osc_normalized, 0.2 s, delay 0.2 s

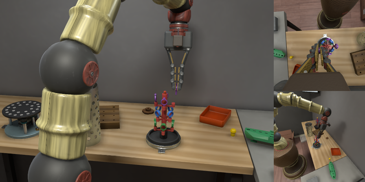R 442 -365 218, -29 7 -95, 31 95 -2, 5. Base. Camera -527 -82 606, 91 -14 -38, -15 -99 0

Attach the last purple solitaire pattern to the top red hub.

[-0.001, 0.010, -0.020, 0.000, 0.000, 0.000, 1.00, 0.000, 0.000, 0.000]
